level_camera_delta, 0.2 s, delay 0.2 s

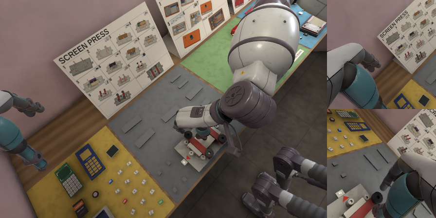R 37 555 203, 2 100 0, -93 2 37, 21, tips 21 29 154, 22 87 155, 9 55 93. L -314 323 128, 0 100 0, 43 0 -90, 119, tips 21 14 152, 30 -130 154, 6 -130 154. Camera 648, -9 88 47, 99 10 0

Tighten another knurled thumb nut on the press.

R514498486498428501499t500500500i499500500m500499500 L500500500500500500500t500500500i500500500m500500500
